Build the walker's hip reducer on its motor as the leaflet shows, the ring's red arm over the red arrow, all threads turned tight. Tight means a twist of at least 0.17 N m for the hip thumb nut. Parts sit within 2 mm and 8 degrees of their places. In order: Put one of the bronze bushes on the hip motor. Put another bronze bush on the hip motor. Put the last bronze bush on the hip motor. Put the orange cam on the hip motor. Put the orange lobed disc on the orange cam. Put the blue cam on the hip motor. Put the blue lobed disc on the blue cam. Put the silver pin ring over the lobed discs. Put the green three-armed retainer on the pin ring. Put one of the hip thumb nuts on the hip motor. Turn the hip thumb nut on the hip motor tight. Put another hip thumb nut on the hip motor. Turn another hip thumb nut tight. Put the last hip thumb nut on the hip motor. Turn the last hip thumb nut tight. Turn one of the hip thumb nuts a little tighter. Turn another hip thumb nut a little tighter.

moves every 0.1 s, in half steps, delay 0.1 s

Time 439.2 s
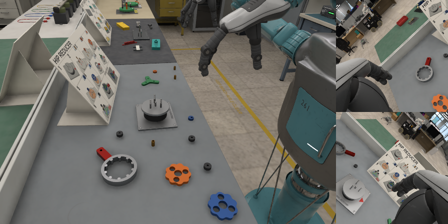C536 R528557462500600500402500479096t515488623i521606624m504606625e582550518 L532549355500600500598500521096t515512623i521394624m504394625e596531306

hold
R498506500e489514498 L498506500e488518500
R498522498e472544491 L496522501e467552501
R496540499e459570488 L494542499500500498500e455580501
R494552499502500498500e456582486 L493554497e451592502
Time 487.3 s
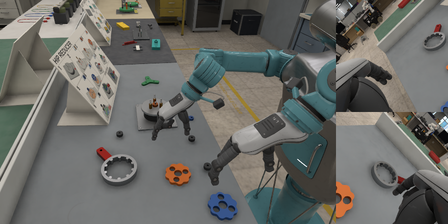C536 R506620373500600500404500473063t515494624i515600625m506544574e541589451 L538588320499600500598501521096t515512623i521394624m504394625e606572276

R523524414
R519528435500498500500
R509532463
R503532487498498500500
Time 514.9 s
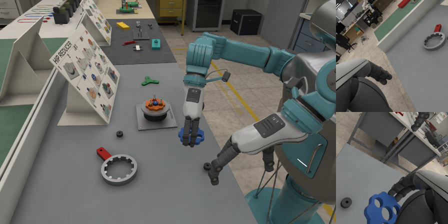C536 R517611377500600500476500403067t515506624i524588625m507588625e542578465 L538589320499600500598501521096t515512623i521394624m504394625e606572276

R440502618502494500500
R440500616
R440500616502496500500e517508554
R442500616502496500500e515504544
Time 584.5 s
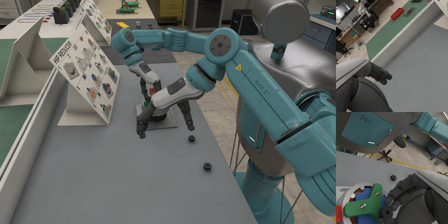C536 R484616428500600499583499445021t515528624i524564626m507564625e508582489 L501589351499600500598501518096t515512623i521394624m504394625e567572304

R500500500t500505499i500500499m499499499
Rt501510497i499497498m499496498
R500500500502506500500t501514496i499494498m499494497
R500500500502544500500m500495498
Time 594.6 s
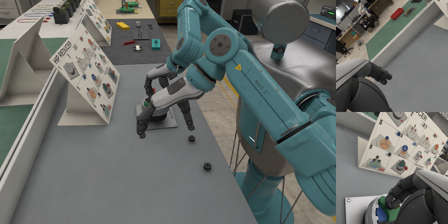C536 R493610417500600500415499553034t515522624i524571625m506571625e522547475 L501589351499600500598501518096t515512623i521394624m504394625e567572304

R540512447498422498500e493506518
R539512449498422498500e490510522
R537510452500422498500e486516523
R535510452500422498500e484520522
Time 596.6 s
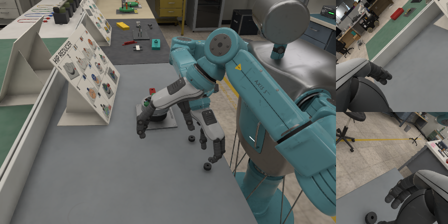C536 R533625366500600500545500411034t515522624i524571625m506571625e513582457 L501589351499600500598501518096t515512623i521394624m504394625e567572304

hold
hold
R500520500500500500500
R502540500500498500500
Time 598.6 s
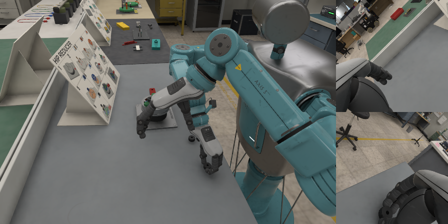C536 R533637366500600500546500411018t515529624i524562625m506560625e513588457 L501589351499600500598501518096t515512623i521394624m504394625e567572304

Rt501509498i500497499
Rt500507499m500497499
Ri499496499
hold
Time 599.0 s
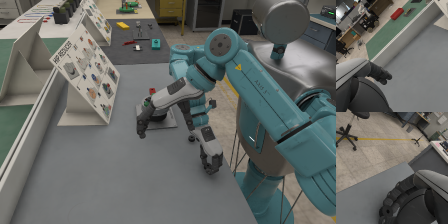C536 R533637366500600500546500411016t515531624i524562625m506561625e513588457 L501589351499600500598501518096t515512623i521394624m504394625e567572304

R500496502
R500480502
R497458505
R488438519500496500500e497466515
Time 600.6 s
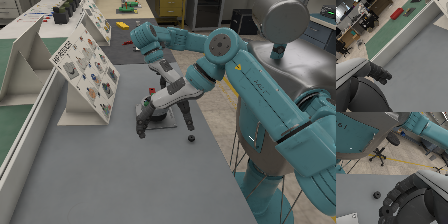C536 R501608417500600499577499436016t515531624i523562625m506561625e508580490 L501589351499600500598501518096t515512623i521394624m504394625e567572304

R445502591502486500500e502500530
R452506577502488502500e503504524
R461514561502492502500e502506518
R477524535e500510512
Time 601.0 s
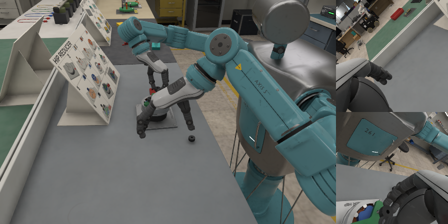C536 R489609436500600499583500445016t515531624i523562625m506561625e509581498 L501588351499600500598501518096t515512623i521394624m504394625e567572304

R491530514e500512508
R498520502
hold
hold
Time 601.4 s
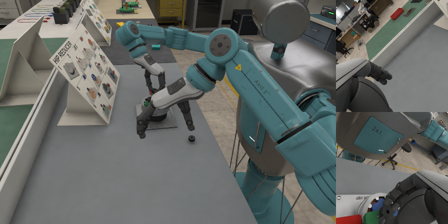C536 R488613438500600500584500445016t515531624i523562625m506561625e509583500 L501589351499600500598501518096t515512623i521394624m504394625e567572304

hold
R500504500500498500500
R500508498
R500510500
R500510500
R500508500
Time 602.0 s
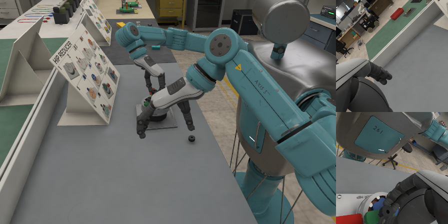C536 R488614438500600500584500446016t515531624i523562625m506561625e509584499 L501589351499600500598501518096t515512623i521394624m504394625e567572304

R500508500
hold
hold
hold
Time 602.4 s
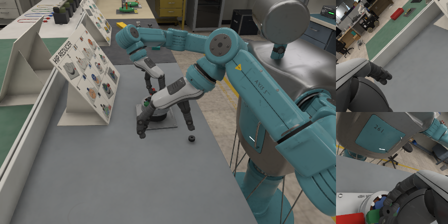C536 R488616438500600500584500446016t515531624i523562625m506561625e509584500 L501589351499600500598501518096t515512623i521394624m504394625e567572304

R500502500500548500500t501509497i500496499m500496499
R500502500500598500500i500495499e525502593
R500502502500616500500t501511497i500494499m500495499
R500502502500616500500
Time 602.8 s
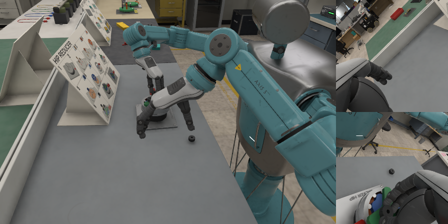C536 R488616438499600501551501414016t514531624i524562625m506561625e511585509 L501589351499600500598501518096t515512623i521394624m504394625e567572304

R500502502498612500500m499494498e540480576
R500502502498606500500
R500502502498602500500
R500502500498600500500
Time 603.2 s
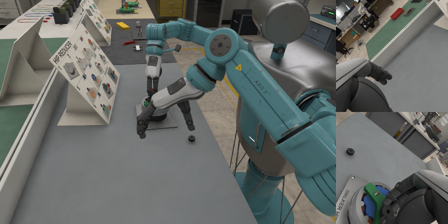C536 R488616438500600501464501407015t514531624i525561626m506561626e520579527 L501589351499600500598501518096t515512623i521394624m504394625e567572304

R500502500498600500500e505464495
R500502500500602500500
R500502500500606500500e482458451
R500502500500612500500
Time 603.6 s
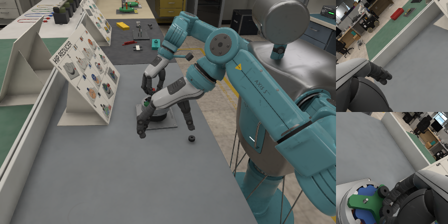C536 R488616438500600500410500456015t514531624i525561626m506561626e519571522 L501588351499600500598501518096t515512623i521394624m504394625e567572304

R500502500500616500500e470456404
R500502500502618500500
R502502498502618500500t503510497i498495498e489444384
R502504498502618500500e512418379
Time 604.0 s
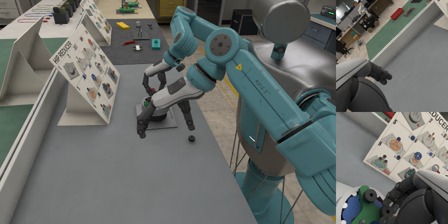C536 R488616438501600499404501529015t514531624i525561626m506560625e515565507 L501589351499600500598501518096t515512623i521394624m504394625e567572304

R502502500502608500500e529416390
R500500500502568500500e523450430
hold
hold
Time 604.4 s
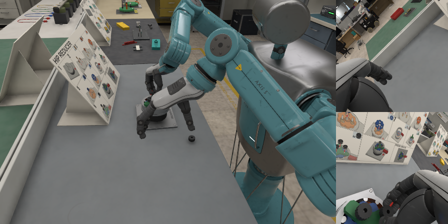C536 R488616438500600500440500580015t515531624i524561625m506560625e519550487 L501589351499600500598501518096t515512623i521394624m504394625e567572304

hold
Rt502508498i499496499m500497499
Rt501502500i500499500m500499500
Rt500499500i500501500m500501500
Rt500499500i500501500m500501500
Rt500498500i500502500m500502500
Rt500498500i500503500m500503500
Rt500497500i500503500m500504500
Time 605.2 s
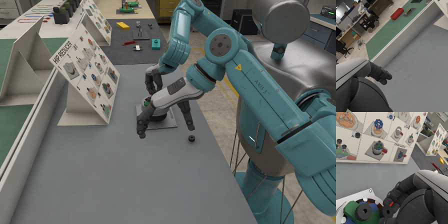C536 R488616438500600500439500580020t514528624i524563625m506562626e519550486 L501589351499600500598501518096t515512623i521394624m504394625e567572304

Rt500498500i500503500m500505500
Rt501500500
Rt501500500m501502500
R500500500500490500500i500501500
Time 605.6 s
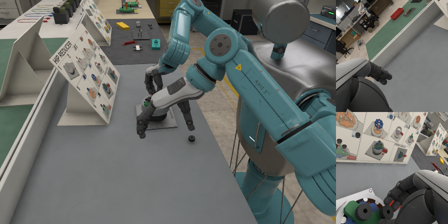C536 R488616438500600500439500580026t515526624i524566625m506567626e519550486 L501589351499600500598501518096t515512623i521394624m504394625e567572304

R500498500500448500500
R500496500500406500500e510496582
R500498502500386500500
R500500502500382500500e517520613
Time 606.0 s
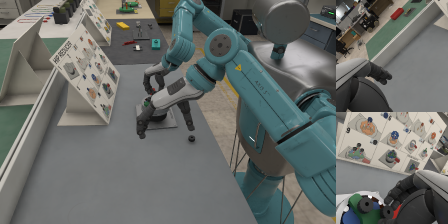C536 R488616438500600500415500553026t515526624i524567625m507567626e520550495 L501589351499600500598501518096t515512623i521394624m504394625e567572304

R500500500498382500500
R500498500498384498500
R498500500500392498500e515554585
R498502500498400500500
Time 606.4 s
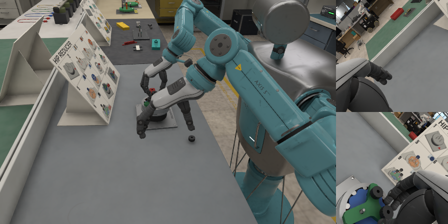C536 R488616438501600501409501460026t515526624i524567625m507567626e523560522 L501588351499600500598501518096t515512623i521394624m504394625e567572304

R498500500498404500500
R498500500498408498500
R498500498500408498500e478566502
R498500498500402500500e464584483
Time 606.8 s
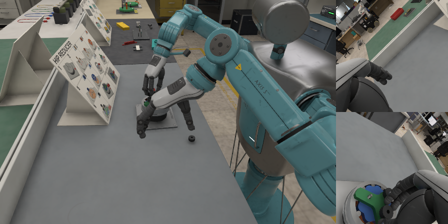C536 R488616438500600501449501414026t515526624i524567625m507567626e524568527 L501588351499600500598501518096t515512623i521394624m504394625e567572304

R498502500500396500500
R500504500500388500500
R502502498502384500500
R502502498502382500500m500502500e456510397
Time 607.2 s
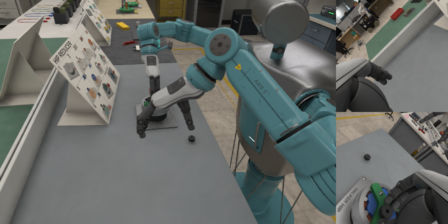C536 R487616438500600500533500405026t515526624i524567625m506567625e513583515 L501588351499600500598501518096t515512623i521394624m504394625e567572304

R502502498502386500500t500502500i500498500m500497500e468492394
R502500500502424500500t500505500i500495500m500495500
R500500500502470500500m500495500
R500500502t500501500i500499500m500499500
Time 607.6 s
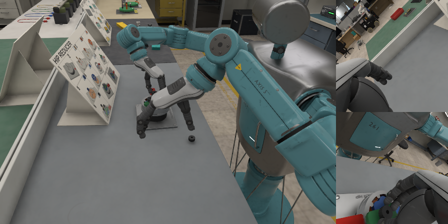C536 R488616438500600499584499445020t515529624i524564626m507564626e509582500 L501589351499600500598501518096t515512623i521394624m504394625e567572304

Rt500505499i499499499m500499499
Rt501511497i499496499m500496498
R500500500502506502500t502515495i499494498m499494497
R500500500500544502500
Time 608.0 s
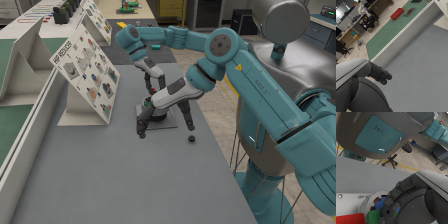C536 R488616438500600500584500445017t515531624i524563625m507562625e509582501 L501589351499600500598501518096t515512623i521394624m504394625e567572304

R500500500500588500500t502514496i499493498m500493498e523496583
R500500502500612500500
R500498500500616500500i499492498
R500500500498610500500e545474579
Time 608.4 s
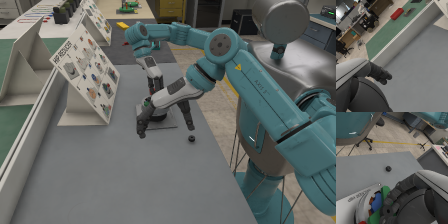C536 R488616438500600501544501410015t515532624i524562625m506561625e513581515 L501589351499600500598501518096t515512623i521394624m504394625e567572304

R500500500498602500500e543456559
R500500500498598500500
R500500500498596500500
R500500500498596500500t502513496i498494498m499495498
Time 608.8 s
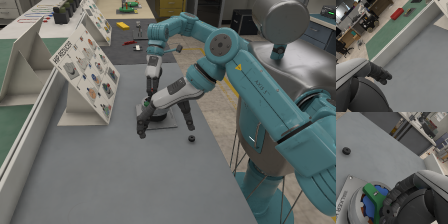C536 R488616438500600501460501408015t514531624i524561625m507561625e523572528 L501589351499600500598501518096t515512623i521394624m504394625e567572304

R500500500500596500500t502512496i498495498m499496498
R500500500500598500500t503511497e492454459
R500500500498604500500t503512497
R500500500498612500500t503513496i499493498m500495498e480448414
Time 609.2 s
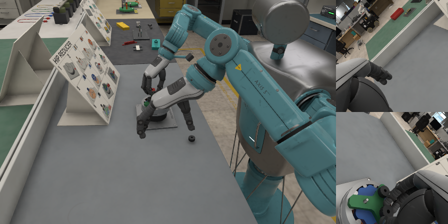C536 R488616438500600501410500457016t515531624i524562625m506561625e521562520 L501588351499600500598501518096t515512623i521394624m504394625e567572304

R498500498500616500500t502514496i499492498
R498500498500618500500m500494498e485454387
R498500500500620500500
R500500500502618500500e500470390
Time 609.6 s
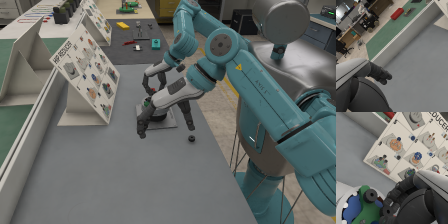C536 R488616438500600500408500540015t515531624i524561625m506561624e518554497 L501588351499600500598501518096t515512623i521394624m504394625e567572304

R500500500502588500500e508474417
R500498500500542502500t502513496i499495498m500496498
Rt503512497m500497499
Rt502507498i499497499m500499499
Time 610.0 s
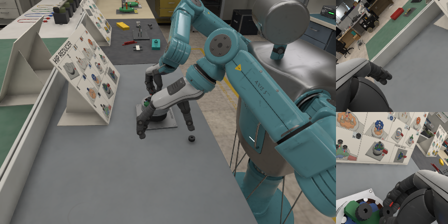C536 R488616438500600500440500580015t514531624i524561625m506561625e519550486 L501588351499600500598501518096t515512623i521394624m504394625e567572304

Rt502508498m500498499
Rt501504499i499498500m500499500
Rt500501500i500499500m500499500
Rt500499500i500501500m500501500
Rt500499500i500502500m500502500
Rt500499500i500503500m500503500
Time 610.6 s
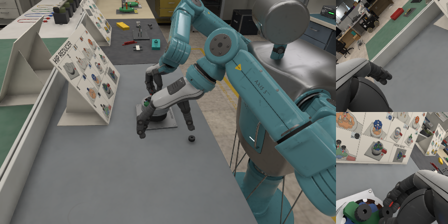C536 R488616438500600500440500580021t514528624i524564625m506563625e519550486 L501589351499600500598501518096t515512623i521394624m504394625e567572304

Rt500498500i500503500m500503500
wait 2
Rt501499500i500501500m500502500
Rt501500500i500501500
R500502500500470498500i500501500
R500502500500422498500i500501500
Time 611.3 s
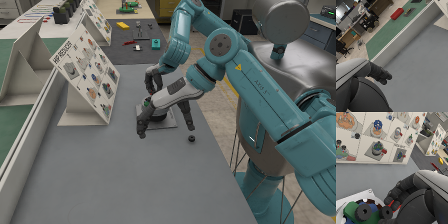C536 R488616438500600500438500578025t515526624i524566625m506567625e519550486 L501589351499600500598501518096t515512623i521394624m504394625e567572304

R500500502500392500500e511502596
R500498502500384500500
R500498500500384500500
R500500500498382500500e520542610
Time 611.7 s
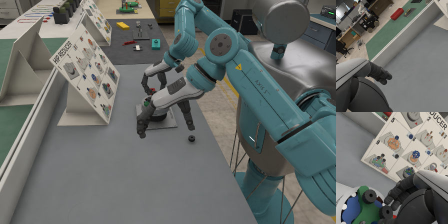C536 R488616438500600501400500501026t515526624i524567625m506567625e521554510 L501588351499600500598501518096t515512623i521394624m504394625e567572304

R500500502498386498500
R500500502500396498500
R498500500498402500500
R498502498498406500500
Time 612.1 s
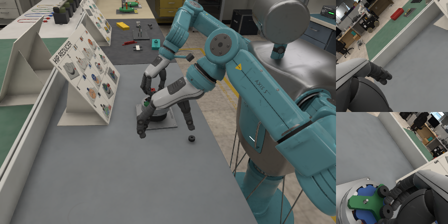C536 R488616438500600501429501430026t515526624i524567625m506567625e524564526 L501589351499600500598501518096t515512623i521394624m504394625e567572304

R496500499498408498500e486560513
R498500498500406498500e470580494
R498502500500400500500e461578471
R500502500500392500500
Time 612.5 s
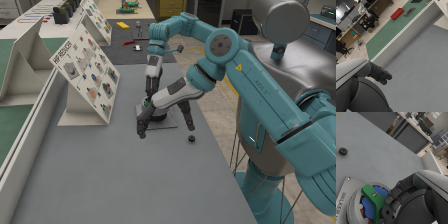C536 R487616438500600500491500400025t515526624i524567625m506565624e519579525 L501589351499600500598501518096t515512623i521394624m504394625e567572304

R502502500500386500500m501503501
R502502498502382500500
R500502498502380500500e462496391
R502502498502402500500t500505500i500496500m500495500
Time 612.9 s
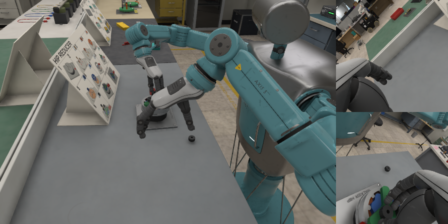C536 R488616438500600499561500421026t515526624i524567625m507568625e512584513 L501589351499600500598501518096t515512623i521394624m504394625e567572304

R502498498502450500500
R500500500502486502500i500495500m500495500
R500500500502498502500t501503499i499500500m500500499
Rt501508497i499499499m499499498
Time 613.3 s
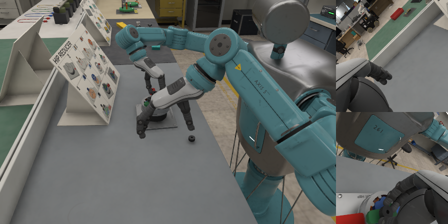C536 R488616438500600499584499446018t515530625i524563625m507563625e509583500 L501589351499600500598501518096t515512623i521394624m504394625e567572304

R500500500t501514496i499496498m499496498
R500500500500522500500t501515495i499495498
R500500500500568502500i499494499m500495499e518494568
R500500500500604502500t502514496
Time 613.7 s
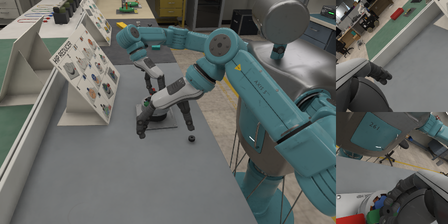C536 R487616438500600501570501428015t515532624i523563625m506562624e510582506 L501589351499600500598501518096t515512623i521394624m504394625e567572304

R502500502500616500500
R500500500498614498500t502513496i499493498e544480587
R500500500498606500500m500495498
R500500500498600500500e538456547
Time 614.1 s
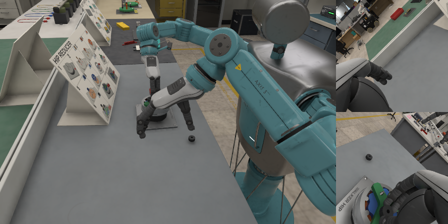C536 R488616438500600501504501400015t515532624i523563625m506562624e517580521 L501588351499600500598501518096t515512623i521394624m504394625e567572304

R500500500498596500500
R500500500498594498500
R500500500500596498500
R500500498500598500500e496454468
